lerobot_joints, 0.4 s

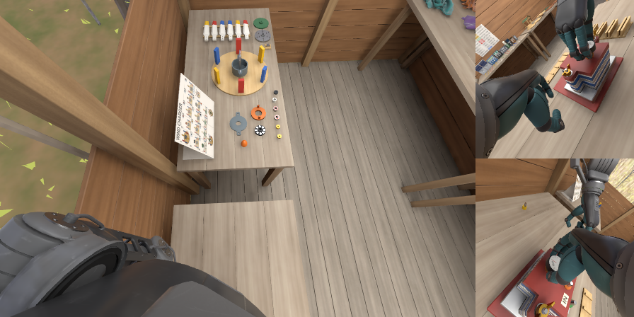R joints -37 48 -109 71 83 78 -52, -318 -289 156, 0 1 -100, 77 64 0, 31, tips 14 23 124, 24 69 125, 7 69 125, -10 41 57. L joints -6 -2 -115 78 -24 -51 32, -175 -206 146, 0 1 -100, 2 100 1, 18, tips 17 -24 107, 17 -70 108, 6 -43 74, -10 -40 66. Torso joints 740. Base. Camera 208 24 997, 30 15 -94, 44 -90 0
{"right_j1.pos": -36.7, "right_j2.pos": 47.7, "right_j3.pos": -108.7, "right_j4.pos": 71.1, "right_j5.pos": 83.0, "right_j6.pos": 78.0, "right_j7.pos": -51.7, "right_grip.pos": 32, "right_thumb_x.pos": 13.9, "right_thumb_y.pos": 22.8, "right_thumb_z.pos": 124.0, "right_index_x.pos": 23.7, "right_index_y.pos": 68.8, "right_index_z.pos": 124.7, "right_middle_x.pos": 6.5, "right_middle_y.pos": 69.2, "right_middle_z.pos": 124.7, "right_ring_x.pos": -10.0, "right_ring_y.pos": 41.2, "right_ring_z.pos": 57.0, "left_j1.pos": -6.5, "left_j2.pos": -2.2, "left_j3.pos": -114.5, "left_j4.pos": 78.5, "left_j5.pos": -23.5, "left_j6.pos": -50.6, "left_j7.pos": 31.8, "left_grip.pos": 19, "left_thumb_x.pos": 17.4, "left_thumb_y.pos": -23.8, "left_thumb_z.pos": 106.6, "left_index_x.pos": 17.2, "left_index_y.pos": -70.1, "left_index_z.pos": 107.9, "left_middle_x.pos": 6.0, "left_middle_y.pos": -43.4, "left_middle_z.pos": 74.1, "left_ring_x.pos": -9.8, "left_ring_y.pos": -40.3, "left_ring_z.pos": 65.7, "t1.pos": 740.2, "forward.pos": 0.0, "left.pos": 0.0, "turn_left.pos": 0.0}

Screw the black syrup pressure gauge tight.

{"right_j1.pos": -46.9, "right_j2.pos": 37.5, "right_j3.pos": -96.5, "right_j4.pos": 65.2, "right_j5.pos": 100.6, "right_j6.pos": 93.1, "right_j7.pos": -19.5, "right_grip.pos": 17, "right_thumb_x.pos": 16.2, "right_thumb_y.pos": 41.8, "right_thumb_z.pos": 119.2, "right_index_x.pos": 22.6, "right_index_y.pos": 62.4, "right_index_z.pos": 123.4, "right_middle_x.pos": 6.3, "right_middle_y.pos": 61.5, "right_middle_z.pos": 122.1, "right_ring_x.pos": -10.0, "right_ring_y.pos": 42.2, "right_ring_z.pos": 56.0, "left_j1.pos": -6.5, "left_j2.pos": -2.2, "left_j3.pos": -114.5, "left_j4.pos": 78.3, "left_j5.pos": -23.7, "left_j6.pos": -50.4, "left_j7.pos": 31.9, "left_grip.pos": 19, "left_thumb_x.pos": 18.0, "left_thumb_y.pos": -24.0, "left_thumb_z.pos": 107.4, "left_index_x.pos": 17.2, "left_index_y.pos": -70.1, "left_index_z.pos": 107.8, "left_middle_x.pos": 6.1, "left_middle_y.pos": -43.4, "left_middle_z.pos": 73.6, "left_ring_x.pos": -9.8, "left_ring_y.pos": -40.1, "left_ring_z.pos": 65.6, "t1.pos": 741.0, "forward.pos": 0.1, "left.pos": 0.1, "turn_left.pos": 0.0}
